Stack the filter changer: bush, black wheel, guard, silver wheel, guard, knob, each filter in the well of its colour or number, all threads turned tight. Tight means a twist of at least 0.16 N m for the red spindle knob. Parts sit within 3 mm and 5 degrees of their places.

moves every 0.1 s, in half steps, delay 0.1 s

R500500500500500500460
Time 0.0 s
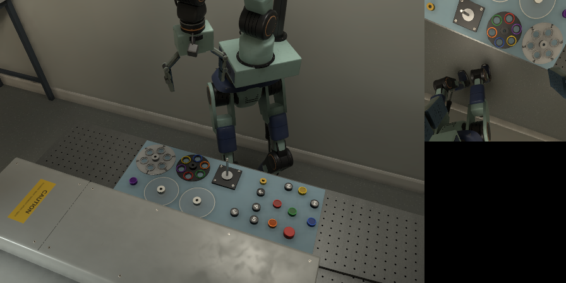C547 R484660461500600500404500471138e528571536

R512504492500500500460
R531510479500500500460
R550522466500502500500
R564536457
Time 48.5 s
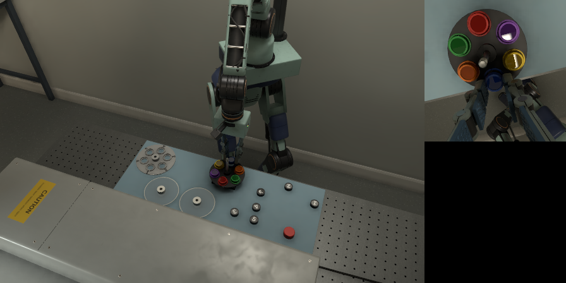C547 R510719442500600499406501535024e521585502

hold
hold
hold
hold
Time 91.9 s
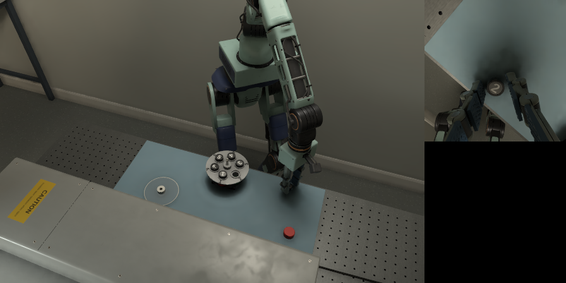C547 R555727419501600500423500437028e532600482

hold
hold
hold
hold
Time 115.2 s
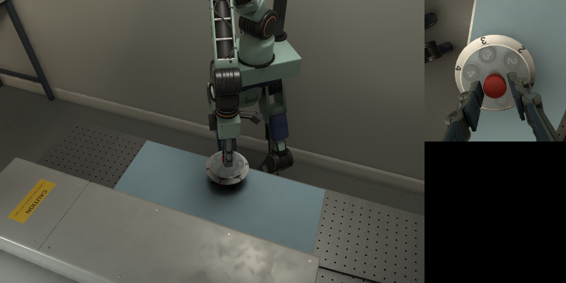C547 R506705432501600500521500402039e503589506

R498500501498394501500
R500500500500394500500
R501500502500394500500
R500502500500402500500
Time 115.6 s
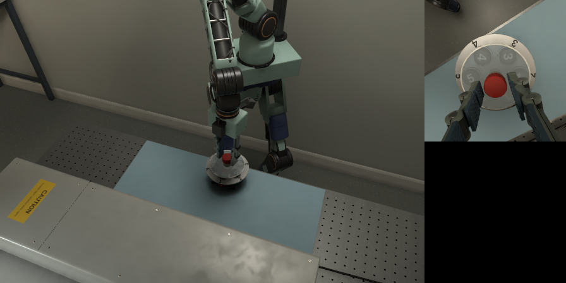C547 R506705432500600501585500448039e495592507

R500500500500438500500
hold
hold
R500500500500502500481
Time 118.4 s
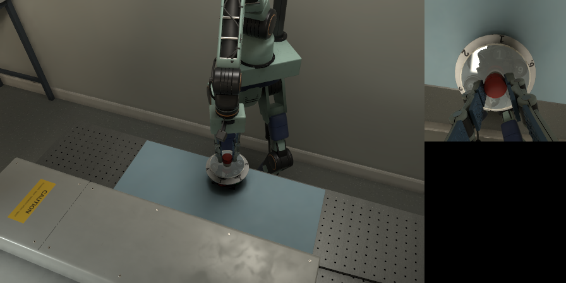C547 R506705432501600499400501505031e517585504

R499502498500608500500
R499502498500608500500
R499502498500606500500e520498495
R499502498500608500500
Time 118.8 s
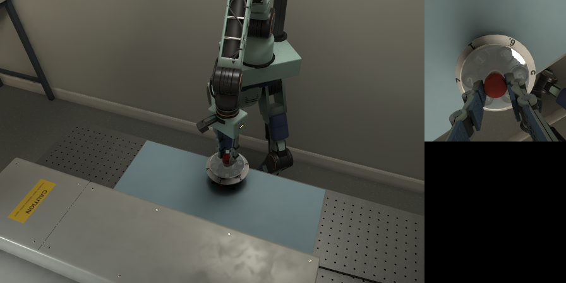C547 R506705432500600499433501574031e523585502

R497502499500606500500
R497502499500606500500
R497502499500606500500
R497502499500606500500
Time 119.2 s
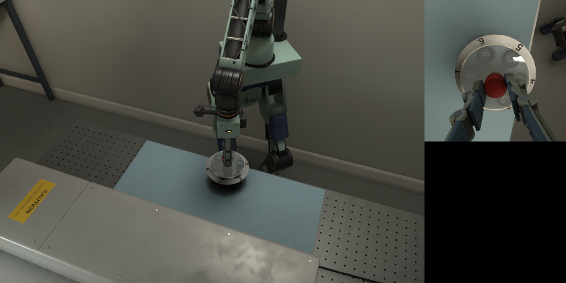C547 R506705432500600499507501600031e528585501

R497502499501606502500
R498502501501608502500
R498502501500606500500
R498502501500606500500e521504493
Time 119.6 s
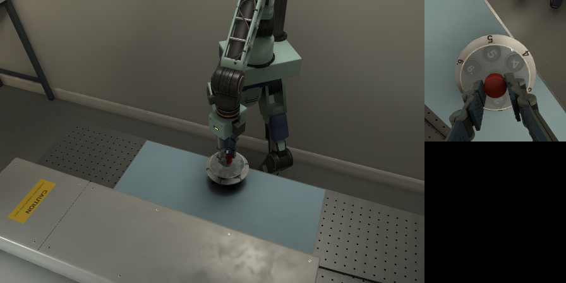C547 R506705431500600500582501557031e535586498

R498502501500608500500
R500502500500600500500
R500502500500562500500
hold
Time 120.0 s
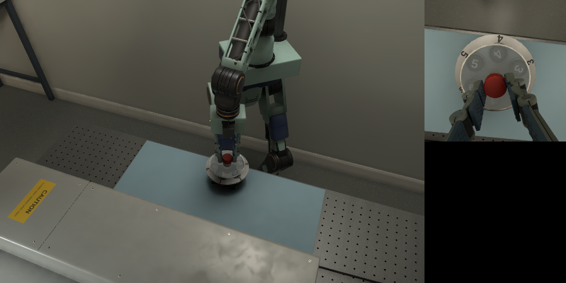C547 R506705431500600500599500487031e539587497

hold
R500502500502500499500
hold
hold
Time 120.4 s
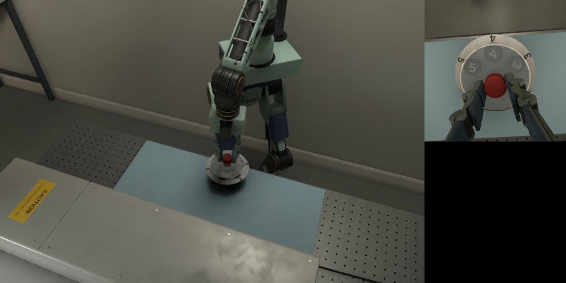C547 R506705431500600500599500483031e540587497

R500502500500500500510
R500502500500500500508
R500500500
hold
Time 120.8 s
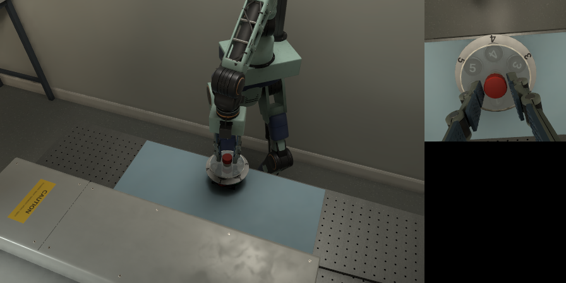C547 R506706431500600500599500483039e540587497

R500500500500492500500
R500500500500456500500
R500500500500416500500
R498500501500396500500
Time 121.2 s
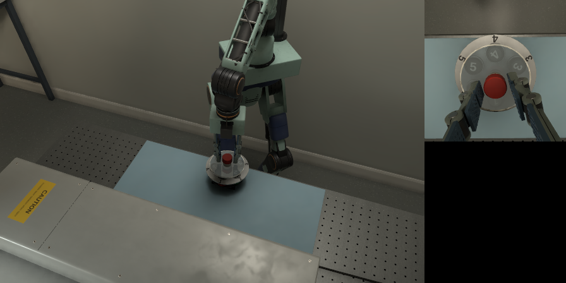C547 R506706431500600500600500505039e537587497

R499500498500392500500
R500498500500392500500
R500498500500394500500
R500500500500394500500e468496511
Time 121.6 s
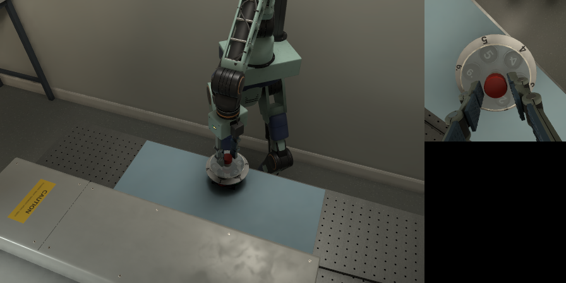C547 R506705431499600500573501568039e533586499

R500502500500394500500
R498500501500396500500
R500500500500394500500
R500500500500392500500
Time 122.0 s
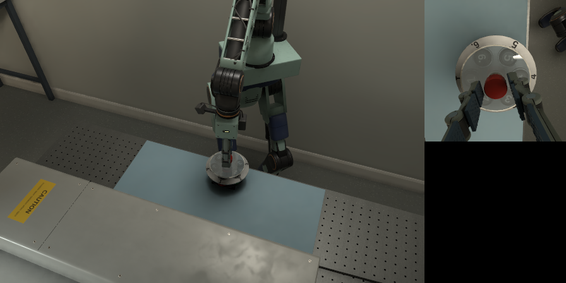C547 R506706431499600499503501600039e527585501

R500500500500394500500
R500500500500396500500
R500500500500394500500
R500500500502394499500
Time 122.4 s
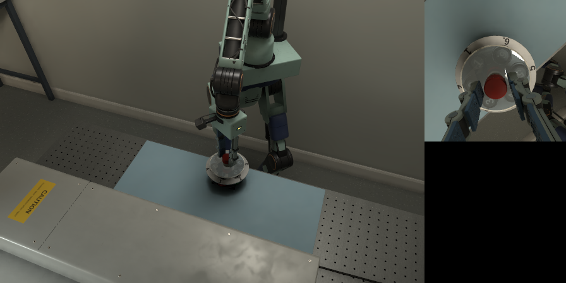C547 R506705431500600498424501565039e521585503

R500500500502394499500
R502500499500396500500e467504507
R500500500498394501500
R500500500500394500500
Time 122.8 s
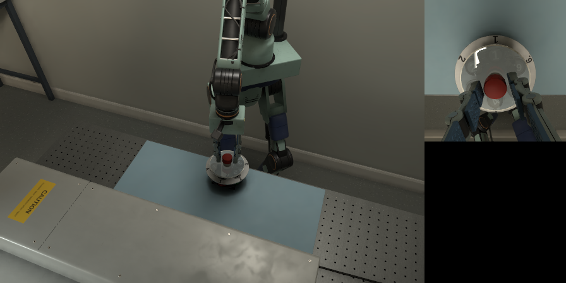C547 R506705431500600499400500491039e514586504

R500502500500394500500
R500502500500394500500
R501500502500394500500
R500498500500394500500
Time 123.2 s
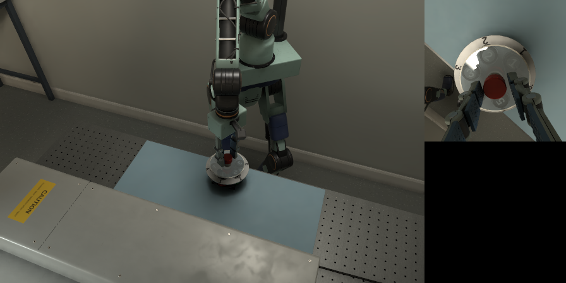C547 R506706431501600499430500429039e510587505

R500500500500394500500
R500502500500396500500
R500500500500394500500
R500500500500392500500e464514506
